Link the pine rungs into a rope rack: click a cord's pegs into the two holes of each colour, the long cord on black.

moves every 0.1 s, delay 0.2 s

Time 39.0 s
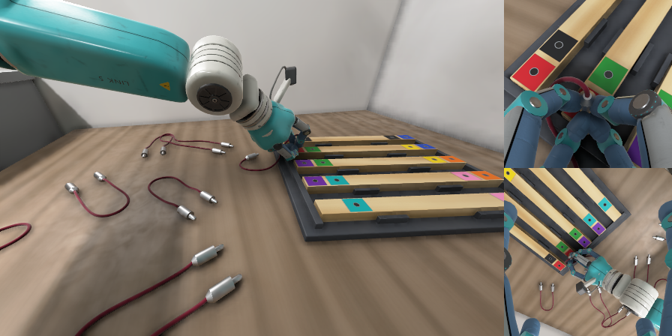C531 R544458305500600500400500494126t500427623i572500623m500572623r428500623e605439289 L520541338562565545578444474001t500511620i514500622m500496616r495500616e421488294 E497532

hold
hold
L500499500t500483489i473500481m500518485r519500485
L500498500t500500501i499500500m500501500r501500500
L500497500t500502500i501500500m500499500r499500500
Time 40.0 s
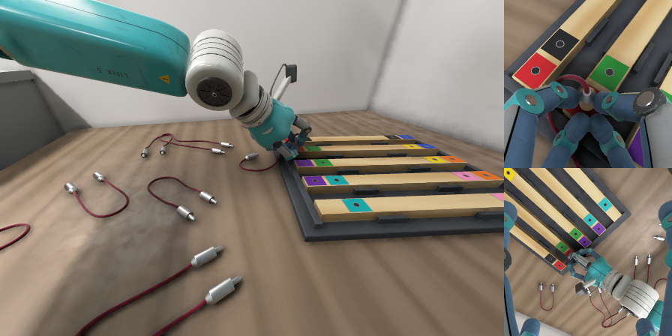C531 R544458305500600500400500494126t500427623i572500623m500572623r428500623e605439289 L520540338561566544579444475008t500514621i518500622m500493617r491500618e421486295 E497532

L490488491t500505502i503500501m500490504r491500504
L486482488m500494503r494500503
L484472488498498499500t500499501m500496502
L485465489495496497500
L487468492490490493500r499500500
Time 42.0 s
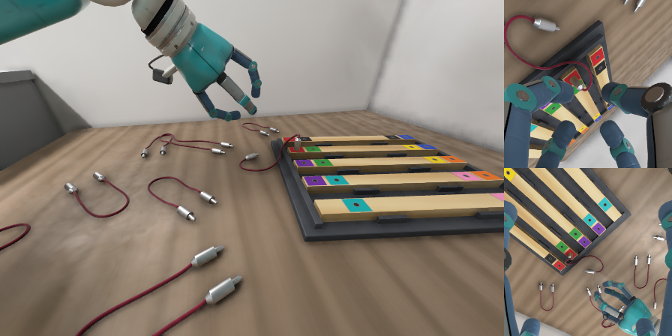C531 R544458305500600500400500494126t500427623i572500623m500572623r428500623e605439289 L494518333557569544449488585033t500523623i524500623m500476623r476500623e400502284 E497532

L493511502479473484500
L497522502482477486500
L500531502486482490500
L502534503490487493500
L503527501493492495500
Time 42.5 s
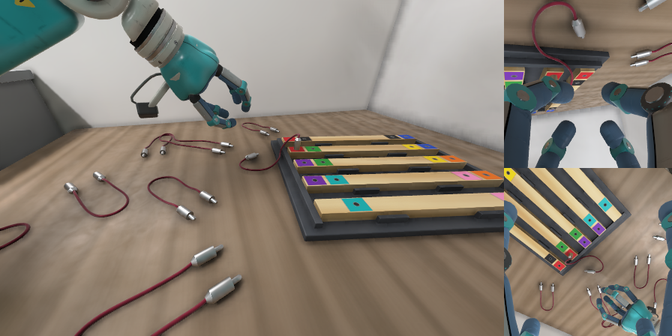C531 R544458305500600500400500494126t500427623i572500623m500572623r428500623e605439289 L490523334556570544418539542033t500523623i524500623m500476623r476500623e402513278 E497532

L502517500496495497500
L501507500
hold
L500499499500500500500
hold
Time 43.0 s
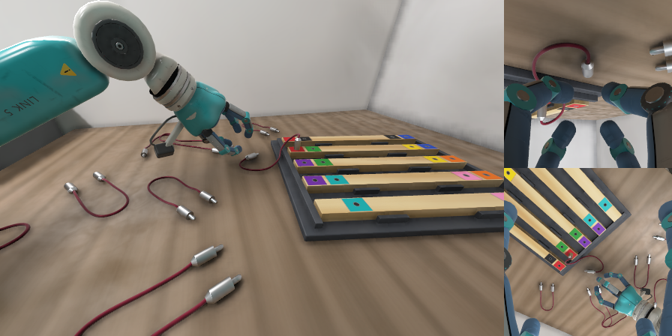C531 R544458305500600500400500494126t500427623i572500623m500572623r428500623e605439289 L491536336555571544417550524033t500523623i524500623m500476623r476500623e406521273 E497532

L501499500
L503502502
L506506504
L510512506500499500500
L513516508
L512516508
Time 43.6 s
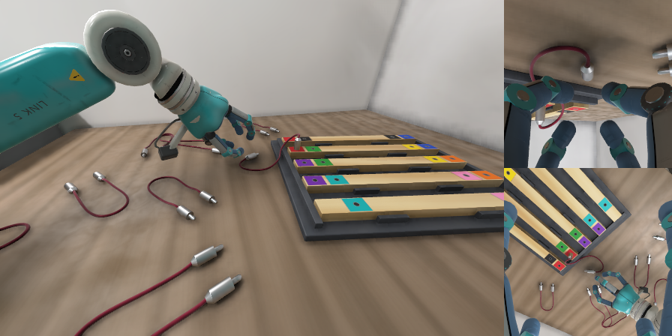C531 R544458305500600500400500494126t500427623i572500623m500572623r428500623e605439289 L492537337555571544417550524033t500523623i524500623m500476623r476500623e407522274 E497532

L509512507
L506507504
L503503502
L501501500t500501500
hold
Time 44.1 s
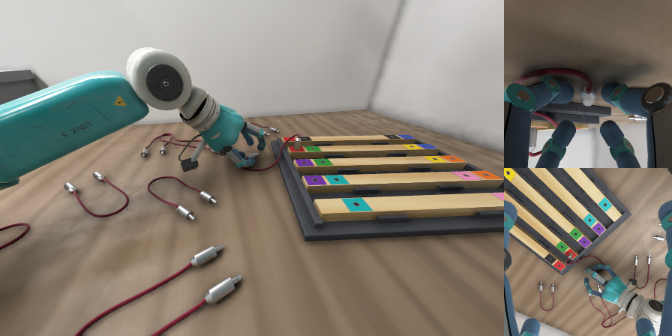C531 R544458305500600500400500494126t500427623i572500623m500572623r428500623e605439289 L498545341555571544416550523033t500523623i524500623m500476623r476500623e413524274 E497532

Lt500502500
Lt500503501
Lt500498501i497500501m500504500r504500500
L500501499t500490501i489500501m500512500r512500500
L500502499t500489500i489500500m500512500r512500500
L501502499t500495499i494500499m500506499r506500499
L500502499t500488492i482500489m500517489r517500489
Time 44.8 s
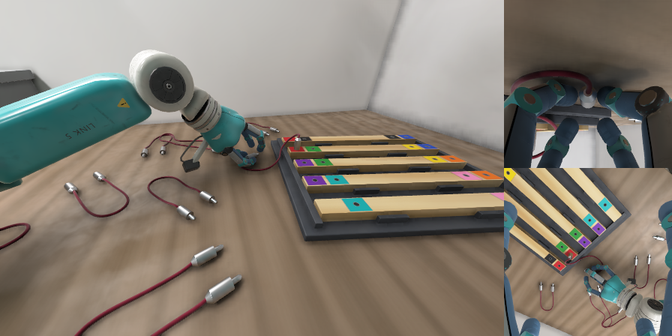C531 R544458305500600500400500494126t500427623i572500623m500572623r428500623e605439289 L498546341555571545416550523021t500517624i518500624m500482624r482500624e413524274 E497532

L500502499t500478484i468500475m500529476r529500476
L500502500t500469473i459500458m500535462r535500462
L500502499t500467470i458500452m500533461r533500462
Lt500469471i458500453m500533463r532500464
Lt500470473m500533464r531500465
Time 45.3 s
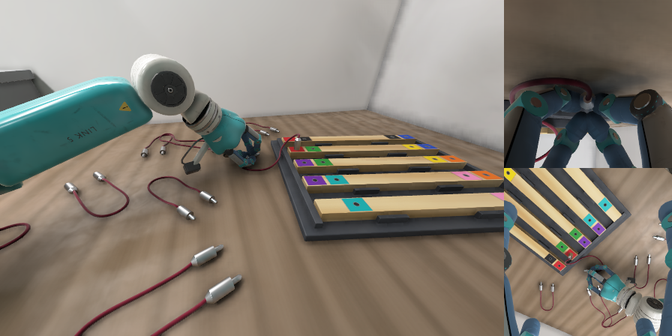C531 R544458305500600500400500494126t500427623i572500623m500572623r428500623e605439289 L498547341555571545416550523003t500512621i514500621m500495617r496500616e413524274 E497532

hold
hold
L500502499
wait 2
L500496499501501500500
L500489499502503501500e496492505
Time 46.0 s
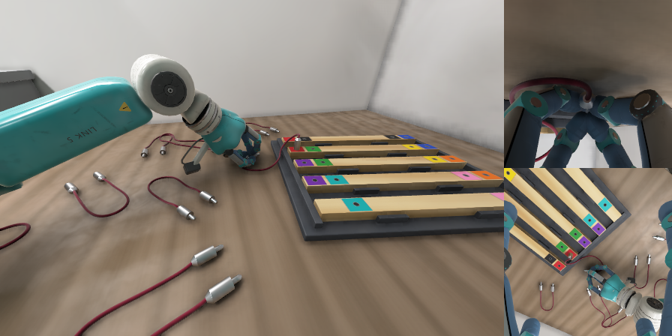C531 R544458305500600500400500494126t500427623i572500623m500572623r428500623e605439289 L498547341555571545416550523002t500510620i514500621m500495617r496500616e413524274 E497532

L501477500505507504500
L501467500508511506500t500474479i461500461m500529471r528500472
L501465500511516509500t500479485i465500471m500524480r523500481
L503467501515522512500r522500481
L504473502519528514500
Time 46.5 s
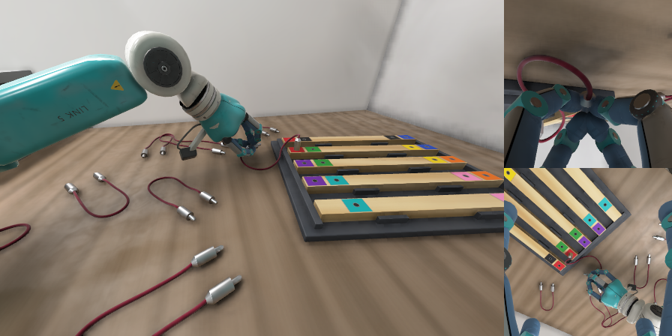C531 R544458305500600500400500494126t500427623i572500623m500572623r428500623e605439289 L498537341556571544417541538002t500511620i514500622m500495617r496500616e411516280 E497532

L505477503522532516500t500483489i471500478m500519486r517500487
L505479503524533517500t500487493i476500484m500514491r512500492
L505479503525534517500t500487492
L505480503525535516500r513500491
L505483504525535516500
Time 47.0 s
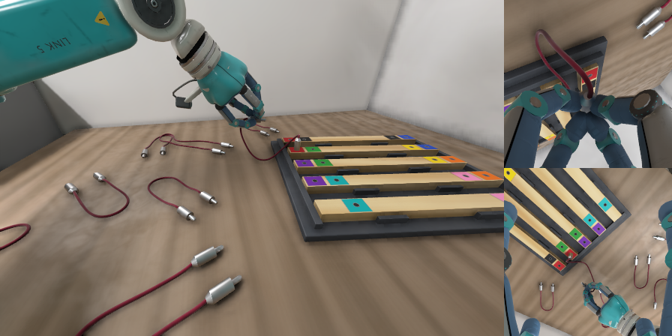C531 R544458305500600500400500494126t500427623i572500623m500572623r428500623e605439289 L501524343558571539448495585003t500511620i514500622m500494618r496500617e409500288 E497532

L506486504526535515500
L506490504527535515500
L506494504527535514500
L507496504527535514500
L507498504527534513500t500483489i471500479m500519485r518500486
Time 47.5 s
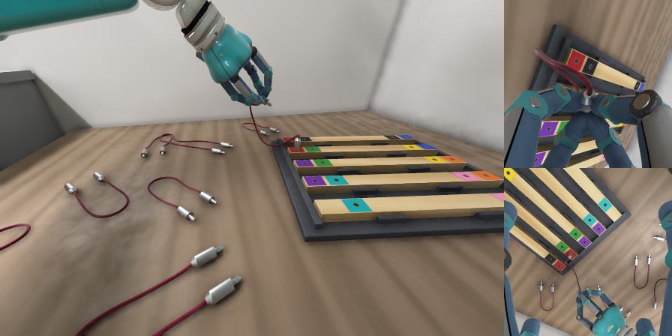C531 R544458305500600500400500494126t500427623i572500623m500572623r428500623e605439289 L503517345561571534509450586004t500511621i514500622m500494618r496500617e409491291 E497532

L507498504528535513500t500486492i476500484m500515490r513500491
L507499504528535513500
L507500504527534512500t500483489i471500479m500519485r518500486
L506505503526532510500r517500486
L504511503525530509500t500486492i476500484m500515490r513500491
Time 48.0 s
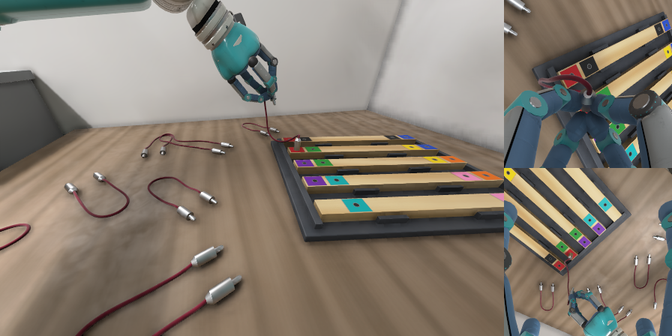C531 R544458305500600500400500494126t500427623i572500623m500572623r428500623e605439289 L508517348564571528569430520003t500511621i514500622m500494618r496500617e414486293 E497532

L502520502522525508500
L502524500518521506500
L501522499512515504500
L500514499508509502500
L500506499504504501500
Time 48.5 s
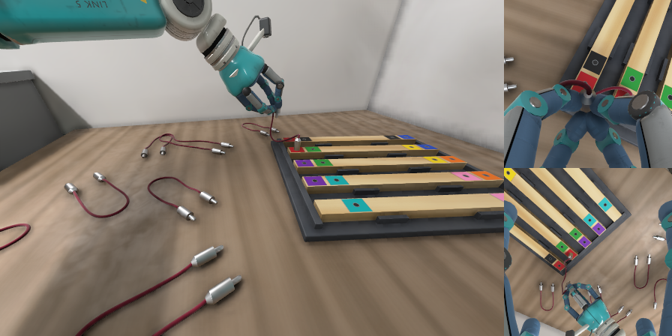C531 R544458305500600500400500494126t500427623i572500623m500572623r428500623e605439289 L509525349567570525574444462003t500511621i514500622m500494618r496500618e416489293 E497532

Lt500485491i474500483m500516489r515500490
hold
hold
hold
hold
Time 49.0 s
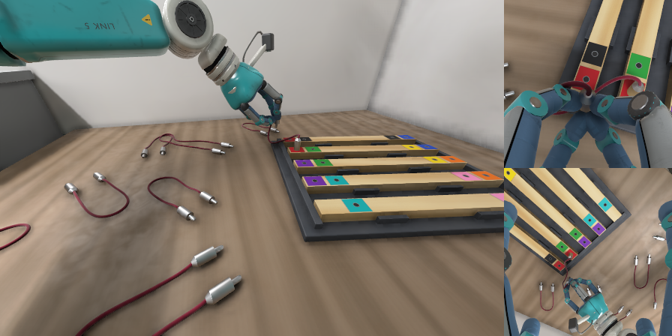C531 R544458305500600500400500494126t500427623i572500623m500572623r428500623e605439289 L509529349567570524571448453003t500511621i514500622m500494618r496500618e416492292 E497532

hold
hold
hold
hold
hold
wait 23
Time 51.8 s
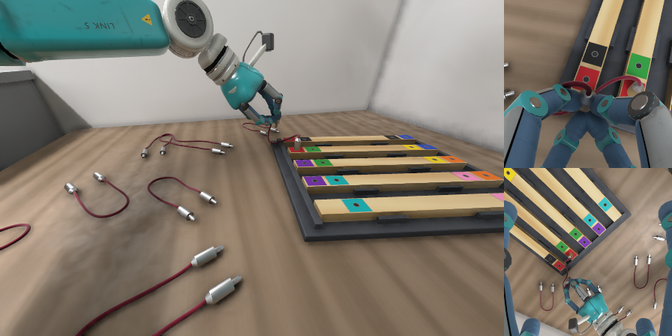C531 R544458305500600500400500494126t500427623i572500623m500572623r428500623e605439289 L510529349567570524571448453003t500511621i514500622m500494618r496500618e416492292 E497532

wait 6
L510504503499500497500
L520509507499500494500
L521512507499500494500
L516512506499499495500
L509511503
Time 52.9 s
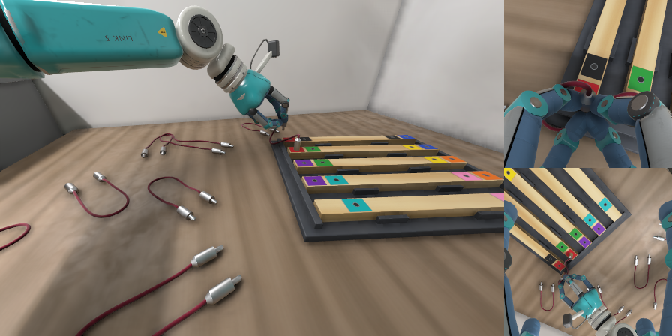C531 R544458305500600500400500494126t500427623i572500623m500572623r428500623e605439288 L515532351571567523568444453003t500511621i515500622m500494618r496500618e421494292 E497532

L503509500
L500507499
L500507499
L500506499
L500505499
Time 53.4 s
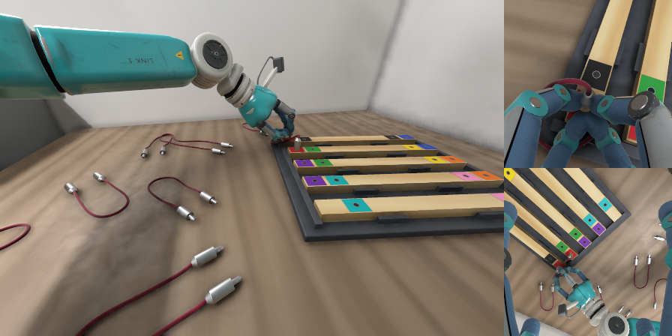C531 R544458305500600500400500494126t500427623i572500623m500572623r428500623e605439289 L518538353573564523567441454003t500511621i515500622m500494618r496500618e426499291 E497532

Lt500481487i469500477m500522483r519500484
Lt500478483i465500471m500526478r523500479
Lt500475480i461500465m500529473r527500474
Lt500472476i459500459m500532468r529500469
L499502499t500469471i456500450m500535460r533500461
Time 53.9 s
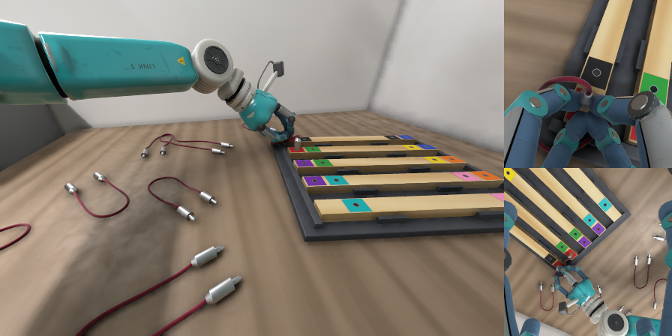C531 R544458305500600500400500494126t500427623i572500623m500572623r428500623e605439289 L519539353573564523566441454002t500510621i514500622m500494618r496500617e427500291 E497532

L499505499
L499508500
L499511500
L498512500
L498513499
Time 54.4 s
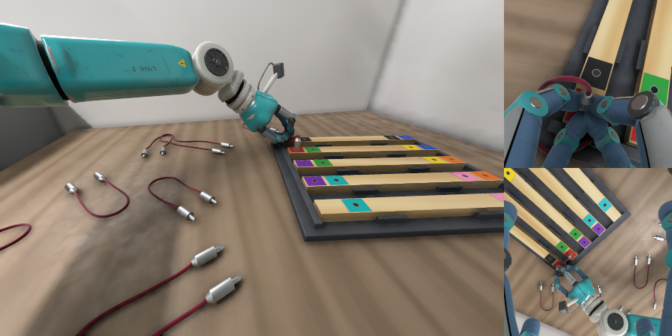C531 R544458305500600500400500494126t500427623i572500623m500572623r428500623e605439289 L519540353574563524566441454002t500510621i514500622m500495618r497500617e427500291 E497532

L498510499
hold
L498509499
L498505499
L498501499
L498500499
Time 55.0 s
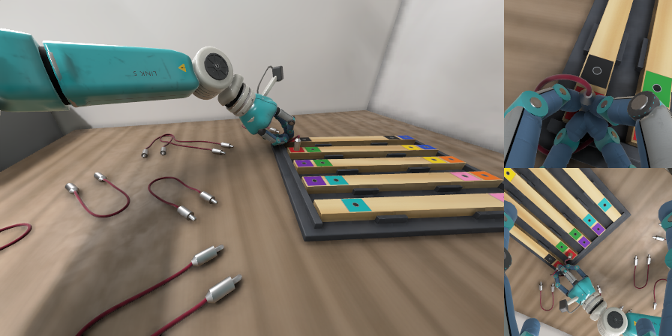C531 R544458305500600500400500494126t500427623i572500623m500572623r428500623e605439289 L519541353574563524565440454002t500510621i514500622m500495618r497500617e427501291 E497532

hold
hold
Rt500508500i492500500m500492500r508500500 L499499499t500472475i458500456m500532466r529500467
Rt500512500i488500500m500488500r512500500 Lt500486489i472500479m500517486r514500487
Rt500511500i489500500m500489500r511500500 L499498500t500506500i498500497m500492502r489500503
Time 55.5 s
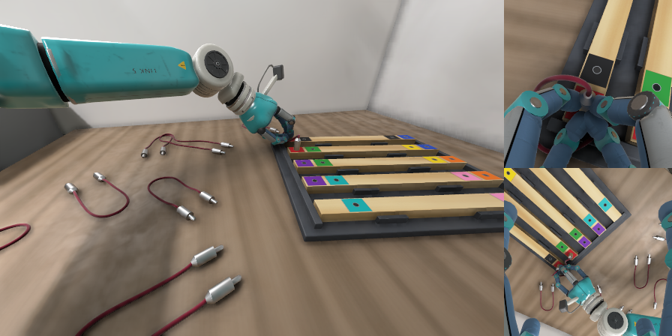C531 R544458305500600500400500494126t500428623i572500623m500572623r428500623e605439289 L519541353573564523566441454002t500510621i514500622m500495618r497500617e427500291 E497532

Rt500508499i490500499m500490499r510500499 L499497500t500514503i509500501m500482505r479500506
Rt500506500i490500500m500490500r510500500 L500496499t500515503i511500501
Rt500505500i489500500m500489500r511500500 L500496499t500513503i512500502m500485505r485500504
Rt500506500i488500500m500488500r512500500 L497497498t500504501i505500501m500487504r490500503
Rt500507500i489500500m500489500r511500500 L494494497t500499500i501500501m500487504r497500501
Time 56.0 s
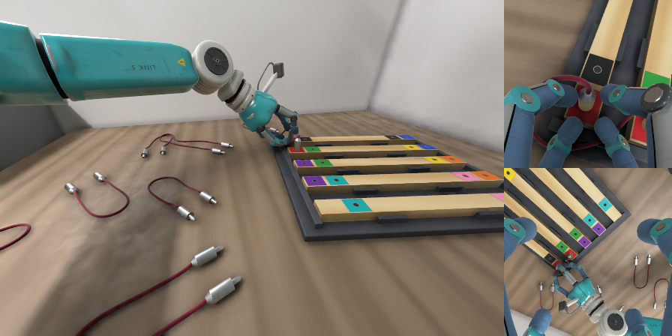C531 R544458305500600500400500494097t500443623i554500623m500554623r446500623e605439289 L519540353573564523567441454026t500524623i522500623m500484620r481500622e427500291 E497532

Rt500508500i489500500m500489500r511500500 L489489495i499500500m500496501
Rt500508500i488500500m500488500r512500500 L484483493t500498500m500501500
Rt500508500i488500500m500488500r512500500 L483472493t500499500m500503499
Rt500509500i487500500m500487500r513500500 L486461494
Rt500512500i489500500m500489500r511500500 L492452496499500501500
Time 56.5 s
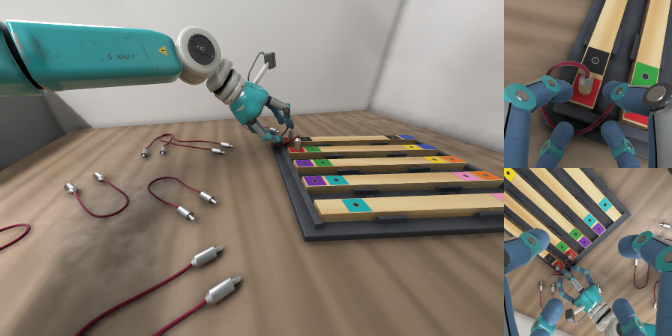C531 R544458305500600500400500494069t500455623i537500624m500537624r463500624e605439289 L513534350573565523567441454037t500524623i525500623m500474624r475500623e421498291 E497532

Rt500512500i494500500m500494500r506500500 L497445498499499501500
Rt500512500i496500500m500496500r504500500 L503443500499498502500
Rt500505498i491500497m500491497r509500497 L508442501499498502500
Rt500517493i473500487m500473487r527500487 L511440502498498502500
Rt500503500i496500499m500496499r504500499 L511440502498498502500
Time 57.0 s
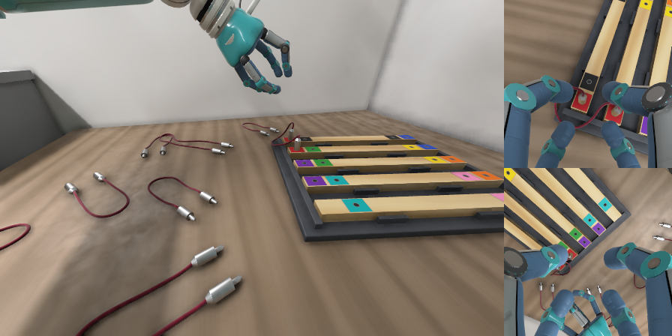C531 R544458305500600500400500494040t500472623i525500624m500525624r475500624e605439289 L511507350571566524569442457035t500524623i524500623m500475623r476500623e415484294 E497532

Rt500514495i485500492m500485492r515500492 L511439503499497503500
R500499499500500502500t500496504i514500506m500514506r486500506 L509440502499497503500
R498502501497499510500t500495503e512503494 L501445499498496503500
R495506504494499517500e519504489 L490453497498495505500
R492509506495499515500e514504492 L474464494497493506500
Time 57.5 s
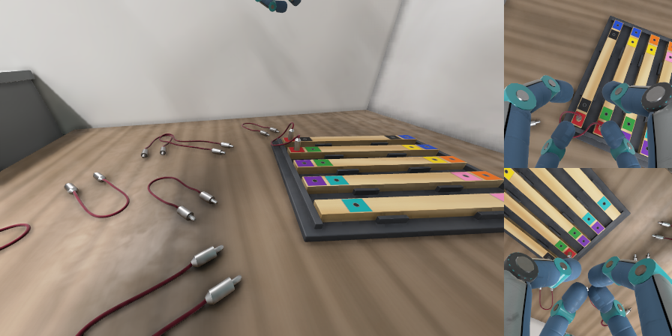C531 R543458305496600499400496494019t500481621i514500620m500514620r486500620e606439288 L516475352566570525574444462035t500524623i524500623m500475623r476500623e425462296 E497532

R488512508498498510500e505506499 L459474490496491507500
R483515511499498508500 L446482486496489508500
R480519513500498509500 L440487484497488509500
R478523515503497506500 L439490484497488510500
R474525516505496501500 L439490484497488509500
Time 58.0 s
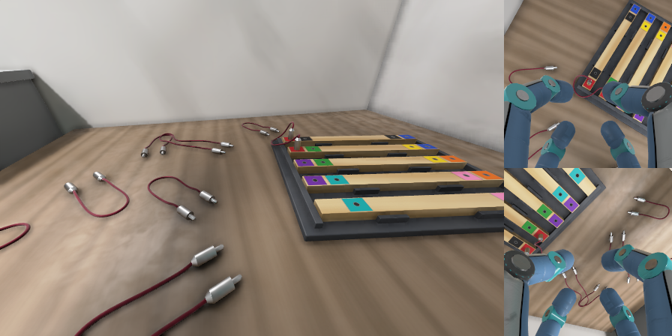C531 R536465310474596493404473492034t500476623i523500623m500523623r477500623e611442287 L495460347552580531585452479035t500524623i524500623m500476623r476500623e417448293 E497532

R471527518506496498500 L437489483498487509500
R472527518507497498500 L437489483498487509500
R473527518507497498500 L439489484499487508500
R473527518507497498500 L439489484500487508500
R472527518506497499500 L438490484500486508500
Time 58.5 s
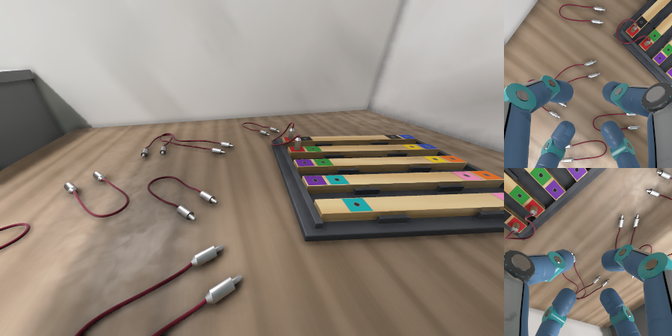C531 R520482322474597501405475482034t500476623i523500623m500523623r477500623e599451296 L457454338527588538595469505035t500524623i524500623m500476623r476500623e391440280 E497532

R472527518506497499500 L439490483500486508500
R473527518506496499500 L439489483501487508500
R473527518506496501500 L438489484502487508500
R473527518505497503500 L438490484503486508500
R473527518504497504500 L439490484504486508500
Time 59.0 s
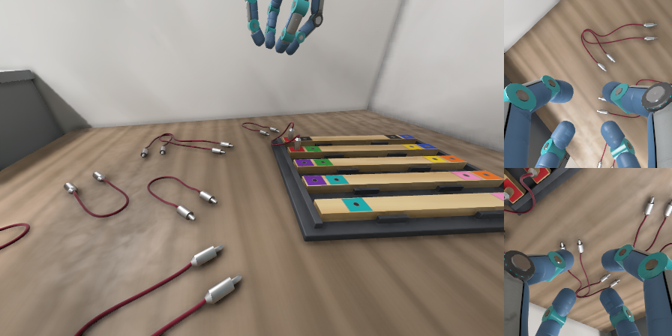C531 R507496331476597509406479473034t500476623i523500623m500523623r477500623e588456301 L426450330506590543594481527035t500524623i524500623m500476623r476500623e378438267 E497532

R474527517503496505500 L438490484504487507500
R476527516503496505500 L439490484504487507500
R479528514504497504500 L446491485505488506500
R481527512504497504500 L456492488505490505500e488501473
R484528510503497503500 L468494491503493504500e493499480
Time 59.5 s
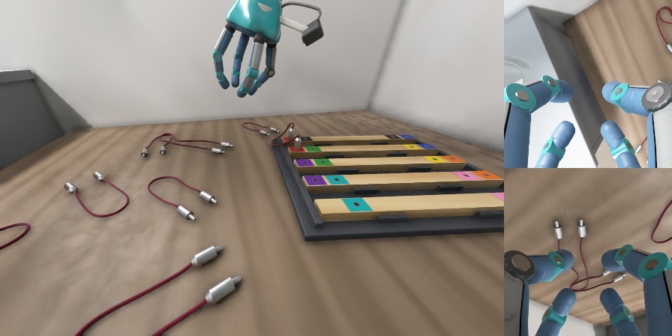C531 R491514342467593514410473465034t500476623i523500623m500523623r477500623e574469304 L389445321481585549586490551035t500524623i524500623m500476623r476500623e364439246 E497532

R487529508502498503500 L480495494502496503500
R491528505502499502500 L491497497
R495526502501499502500
R497521501501499501500
R498518500501499501500 L501499499
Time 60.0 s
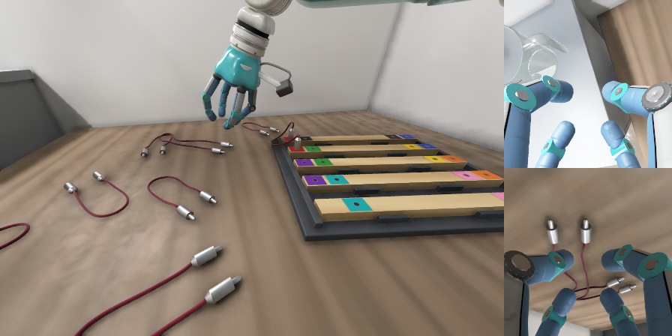C531 R485528346463591516413471461034t500476623i523500623m500523623r477500623e569478304 L379443318474583550582492556035t500524623i524500623m500476623r476500623e362439240 E497532

R498513500
R499509500
R499503499
hold
R500499499
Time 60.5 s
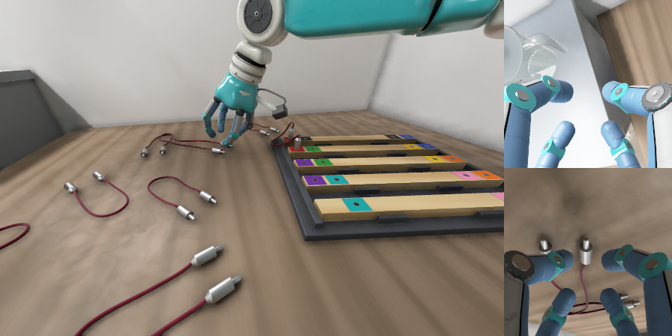C531 R484537347461591516414470460034t500476623i523500623m500523623r477500623e568483304 L379443318474583550582492556035t500524623i524500623m500476623r476500623e362439240 E497532

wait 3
R501497499
hold
R500497499
hold
hold
